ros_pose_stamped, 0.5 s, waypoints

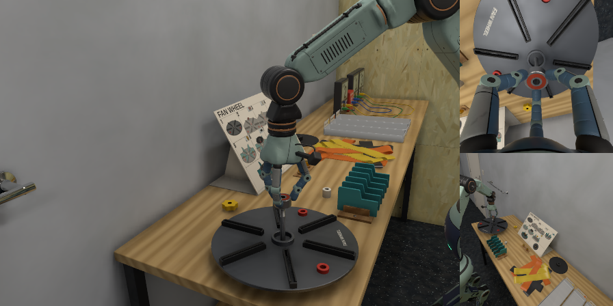R 453 277 151, 0 0 -100, 87 50 0, 32, tips 0 -24 145, 21 13 146, -20 12 146. Base. Camera 269 1003 529, 36 -87 -34, -93 -37 -6
pose: {position: {x: 0.4527, y: 0.2772, z: 0.1513}, orientation: {x: 0.502, y: 0.865, z: 0.002, w: 0.001}}
gripper: {position: 0.0320}
thumb: {thumb_x: 0.0000, thumb_y: -0.0243, thumb_z: 0.1455}
index: {index_x: 0.0209, index_y: 0.0126, index_z: 0.1460}
middle: {middle_x: -0.0200, middle_y: 0.0121, middle_z: 0.1456}
base: {forward: 0.0000, left: 0.0000, turn_left: 0.000}

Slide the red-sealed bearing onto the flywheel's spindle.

pose: {position: {x: 0.4513, y: 0.2772, z: 0.1370}, orientation: {x: 0.499, y: 0.867, z: 0.006, w: -0.002}}
gripper: {position: 0.0170}
thumb: {thumb_x: 0.0000, thumb_y: -0.0019, thumb_z: 0.1339}
index: {index_x: -0.0089, index_y: -0.0055, index_z: 0.1261}
middle: {middle_x: 0.0087, middle_y: -0.0043, middle_z: 0.1268}
